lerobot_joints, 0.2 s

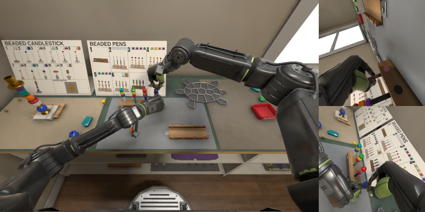R joints 89 22 -88 83 82 -55 11, 553 16 158, -1 0 -100, 62 79 -1, 1, tips 15 35 124, 16 58 125, 7 44 69, -10 40 61, -21 40 56. L joints 35 31 -59 107 9 -33 -37, 547 17 73, 92 -1 -39, 0 100 -2, 0, tips 11 -38 124, 16 -56 125, 7 -45 63, -10 -43 56, -22 -42 51. Torso joints 397. Base. Head 0 50. Camera 99 1 560, 64 0 -77, 0 -100 0
{"right_j1.pos": 88.7, "right_j2.pos": 22.5, "right_j3.pos": -88.0, "right_j4.pos": 83.5, "right_j5.pos": 82.2, "right_j6.pos": -55.2, "right_j7.pos": 11.0, "right_grip.pos": 1, "right_thumb_x.pos": 15.1, "right_thumb_y.pos": 34.9, "right_thumb_z.pos": 124.0, "right_index_x.pos": 16.0, "right_index_y.pos": 57.9, "right_index_z.pos": 125.2, "right_middle_x.pos": 6.6, "right_middle_y.pos": 44.1, "right_middle_z.pos": 69.3, "right_ring_x.pos": -9.6, "right_ring_y.pos": 39.8, "right_ring_z.pos": 61.5, "right_little_x.pos": -21.0, "right_little_y.pos": 39.8, "right_little_z.pos": 55.9, "left_j1.pos": 35.4, "left_j2.pos": 30.7, "left_j3.pos": -58.6, "left_j4.pos": 107.0, "left_j5.pos": 9.1, "left_j6.pos": -32.9, "left_j7.pos": -36.5, "left_grip.pos": 0, "left_thumb_x.pos": 11.3, "left_thumb_y.pos": -37.5, "left_thumb_z.pos": 123.8, "left_index_x.pos": 16.1, "left_index_y.pos": -56.2, "left_index_z.pos": 124.9, "left_middle_x.pos": 6.5, "left_middle_y.pos": -44.9, "left_middle_z.pos": 62.9, "left_ring_x.pos": -10.3, "left_ring_y.pos": -43.3, "left_ring_z.pos": 55.8, "left_little_x.pos": -22.0, "left_little_y.pos": -41.7, "left_little_z.pos": 50.6, "t1.pos": 397.4, "forward.pos": 0.0, "left.pos": 0.0, "turn_left.pos": 0.0, "pan.pos": 0.1, "tilt.pos": 50.1}

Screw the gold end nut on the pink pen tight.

{"right_j1.pos": 88.7, "right_j2.pos": 22.4, "right_j3.pos": -88.0, "right_j4.pos": 83.4, "right_j5.pos": 82.3, "right_j6.pos": -55.2, "right_j7.pos": 10.9, "right_grip.pos": 8, "right_thumb_x.pos": 12.1, "right_thumb_y.pos": 30.7, "right_thumb_z.pos": 124.0, "right_index_x.pos": 19.5, "right_index_y.pos": 61.5, "right_index_z.pos": 125.1, "right_middle_x.pos": 6.6, "right_middle_y.pos": 44.7, "right_middle_z.pos": 73.8, "right_ring_x.pos": -9.7, "right_ring_y.pos": 40.0, "right_ring_z.pos": 65.0, "right_little_x.pos": -21.0, "right_little_y.pos": 39.4, "right_little_z.pos": 59.3, "left_j1.pos": 35.4, "left_j2.pos": 30.5, "left_j3.pos": -59.0, "left_j4.pos": 106.3, "left_j5.pos": 9.4, "left_j6.pos": -33.0, "left_j7.pos": -36.7, "left_grip.pos": 0, "left_thumb_x.pos": 16.0, "left_thumb_y.pos": -66.4, "left_thumb_z.pos": 110.7, "left_index_x.pos": 22.1, "left_index_y.pos": -28.1, "left_index_z.pos": 110.1, "left_middle_x.pos": 6.4, "left_middle_y.pos": -45.0, "left_middle_z.pos": 63.2, "left_ring_x.pos": -10.6, "left_ring_y.pos": -42.8, "left_ring_z.pos": 55.4, "left_little_x.pos": -21.6, "left_little_y.pos": -41.7, "left_little_z.pos": 50.5, "t1.pos": 397.2, "forward.pos": 0.0, "left.pos": 0.1, "turn_left.pos": 0.0, "pan.pos": 0.1, "tilt.pos": 50.1}
